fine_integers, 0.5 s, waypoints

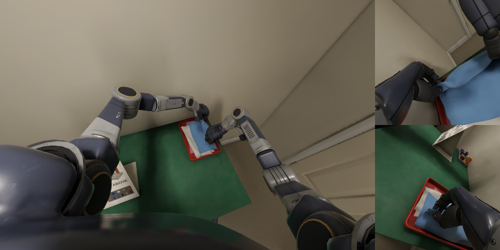R 462 -63 79, -1 0 -100, -44 90 0, 0, tips 15 43 122, 21 57 124, 4 58 124, -12 54 121, -28 56 109. L 620 28 80, 7 5 -100, -54 84 0, 0, tips 17 -45 122, 21 -59 124, 4 -59 125, -12 -56 122, -28 -58 109. Base. Head 12 56. Camera 105 15 758, 54 12 -83, 21 -98 0
46153,-6309,7939,7086,-30528,-22,0,1530,4312,12193,2074,5704,12413,368,5793,12426,-1250,5443,12148,-2767,5650,10919,62036,2767,7966,-8584,29357,430,0,1670,-4517,12169,2061,-5851,12442,417,-5928,12475,-1231,-5552,12180,-2790,-5783,10931,0,0,0,2103,9770

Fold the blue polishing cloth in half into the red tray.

44919,-4648,6281,7061,-30649,-84,0,1737,5627,11616,1997,4969,12127,400,5380,12240,-1250,5500,12148,-2767,5644,10921,60990,4284,6315,-8463,29391,325,0,1770,-5762,11642,2026,-5040,12144,448,-5406,12257,-1231,-5542,12179,-2783,-5779,10932,-18,-8,-1,2134,9771
